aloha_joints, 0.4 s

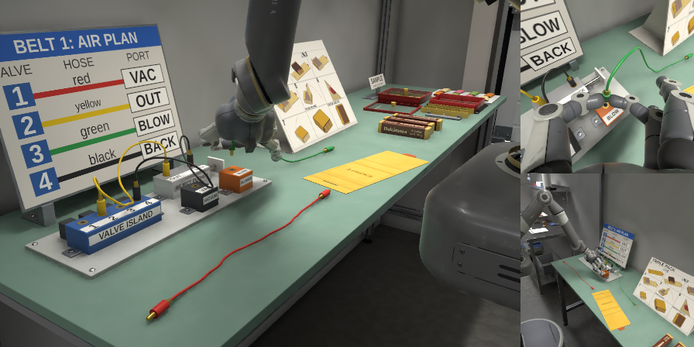R joints -16 40 -25 121 42 -30 99, 683 -176 105, 64 -47 -61, -59 -80 0, 6, tips 0 -17 159, 30 92 178, 0 12 161, -30 91 178. Torso joints 803. Camera 14 598 406, 58 -75 -34, -79 -61 1
[-0.277, 0.698, -0.434, 2.110, 0.739, -0.517, 1.727, 0.04, 0.000, -0.017, 0.159, 0.030, 0.092, 0.178, 0.000, 0.012, 0.161, -0.030, 0.091, 0.178, 0.803]

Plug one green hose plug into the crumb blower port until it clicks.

[-0.262, 0.721, -0.417, 2.103, 0.732, -0.537, 1.748, 0.00, 0.000, -0.007, 0.152, 0.030, 0.094, 0.177, 0.000, -0.005, 0.150, -0.030, 0.093, 0.177, 0.803]
